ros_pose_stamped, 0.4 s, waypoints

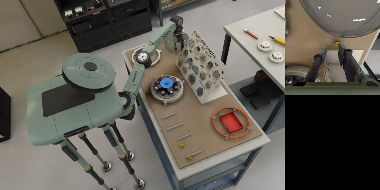R 769 377 79, -1 -18 -98, 100 -2 0, 35. Base. Camera 236 -816 1312, 9 60 -80, 93 -33 -14
pose: {position: {x: 0.7686, y: 0.3774, z: 0.0794}, orientation: {x: 0.711, y: 0.698, z: -0.066, w: 0.062}}
gripper: {position: 0.0348}
base: {forward: 0.0000, left: 0.0000, turn_left: 0.000}

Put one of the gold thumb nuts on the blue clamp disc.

pose: {position: {x: 0.7875, y: 0.3761, z: 0.0613}, orientation: {x: 0.692, y: 0.716, z: -0.061, w: 0.061}}
base: {forward: 0.0000, left: 0.0001, turn_left: 0.000}
